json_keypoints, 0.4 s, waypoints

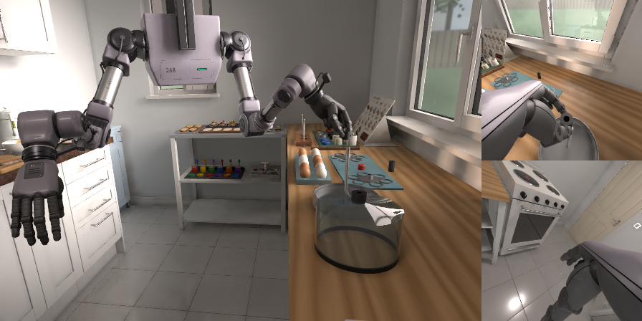R 593 -424 986, 0 0 -100, 100 0 0, 96, tips 15 -12 123, 26 105 124, 5 106 125, -16 106 122, -40 102 103. L 540 381 1092, 55 4 -84, 29 -95 14, 7, tips 16 -31 124, 22 -61 125, 5 -45 63, -12 -43 56, -28 -40 51. Base. Camera 1282 -264 1276, -90 35 -27, 37 93 -4
{"right": {"points": [592.6, -424.2, 1106.3, 534.7, -424.3, 986.3, 650.7, -424.3, 986.4], "thumb": [15.0, -12.0, 123.1], "index": [25.9, 105.4, 124.4], "middle": [5.0, 106.3, 125.3], "ring": [-16.1, 106.2, 121.7], "little": [-39.7, 102.0, 103.2]}, "left": {"points": [474.7, 376.3, 1192.0, 544.2, 368.3, 1093.5, 536.2, 394.1, 1089.6], "thumb": [15.6, -30.7, 124.3], "index": [21.7, -61.2, 125.5], "middle": [5.0, -44.8, 63.1], "ring": [-11.8, -43.1, 56.0], "little": [-27.7, -39.8, 51.1]}, "base": [0.0, 0.0, 0.000]}

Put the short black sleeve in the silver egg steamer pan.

{"right": {"points": [592.0, -424.3, 1106.9, 534.0, -424.4, 986.9, 650.0, -424.4, 986.8]}, "left": {"points": [488.8, 372.9, 1180.2, 556.8, 368.3, 1081.0, 551.0, 387.2, 1078.1], "thumb": [20.2, -53.5, 116.4], "index": [19.7, -39.1, 115.5], "ring": [-11.6, -42.2, 55.9], "little": [-27.5, -39.9, 51.0]}, "base": [-0.1, -0.1, 0.000]}
